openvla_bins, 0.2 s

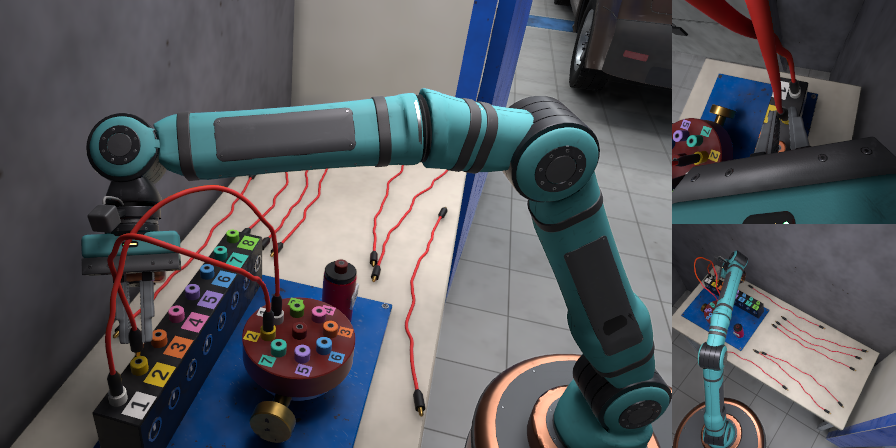R -244 133 725, 7 99 -9, -98 5 -21, 14. Base. Camera 704, 7 -82 -56

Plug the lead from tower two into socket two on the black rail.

127 133 132 128 128 128 0 128 128 128
